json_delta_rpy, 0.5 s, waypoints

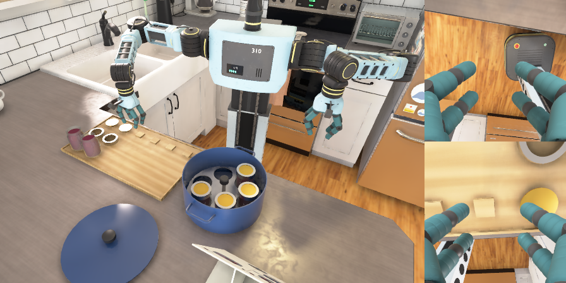R 308 -428 83, 0 1 -100, -28 -96 -2, 50, tips 19 -34 131, 19 33 131, -19 33 131, -19 -33 131. L 329 298 220, 0 0 -100, -5 -100 0, 38, tips 18 27 131, 19 -27 131, -19 -27 131, -19 27 131. Base. Camera 1111 176 754, -74 -23 -64, -30 95 1

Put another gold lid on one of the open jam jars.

{"right": {"position": {"x": -20.0, "y": -63.4, "z": -13.7}, "rotation": {"roll": -0.5, "pitch": 0.0, "yaw": 3.0}, "grip": 0.46, "thumb": {"thumb_x": 0.0, "thumb_y": -0.2, "thumb_z": 0.0}, "index": {"index_x": 0.0, "index_y": 0.3, "index_z": 0.0}, "middle": {"middle_x": 0.0, "middle_y": 0.3, "middle_z": 0.0}, "ring": {"ring_x": 0.0, "ring_y": -0.3, "ring_z": 0.0}}, "left": {"position": {"x": 0.2, "y": -0.1, "z": -0.1}, "thumb": {"thumb_x": 0.0, "thumb_y": -0.2, "thumb_z": 0.0}, "index": {"index_x": 0.0, "index_y": -0.6, "index_z": 0.0}, "middle": {"middle_x": 0.0, "middle_y": -0.3, "middle_z": 0.1}, "ring": {"ring_x": 0.0, "ring_y": 0.3, "ring_z": -0.1}}, "base": {"forward": 0.0, "left": 0.1, "turn_left": 0.0}}
